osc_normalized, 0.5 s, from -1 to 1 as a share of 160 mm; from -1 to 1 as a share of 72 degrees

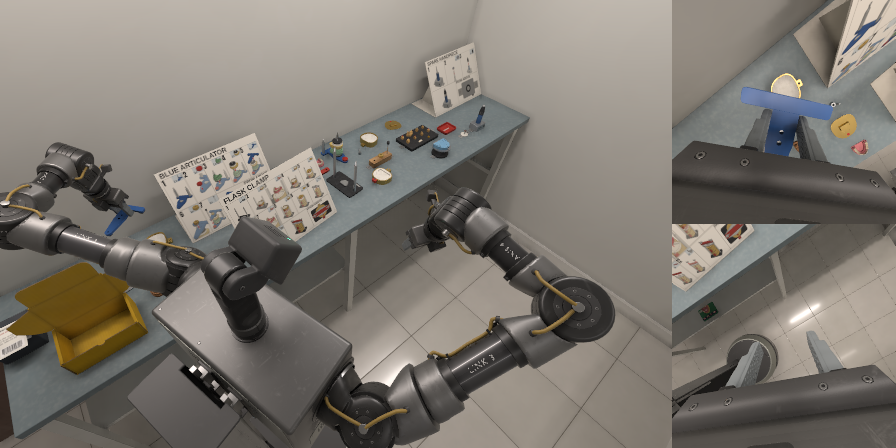R 518 -134 355, 23 33 -91, 82 -57 0, 62. L 145 769 237, 19 9 -98, 41 -91 0, 35. Base. Camera -78 -289 1102, 53 38 -76, 58 -81 0

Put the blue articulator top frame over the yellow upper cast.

[0.000, 0.000, 0.000, 0.000, 0.000, 0.000, -0.13, 0.357, -0.156, 0.487, 0.001, 0.000, 0.261, 0.54, 0.000, 0.000, 0.000]
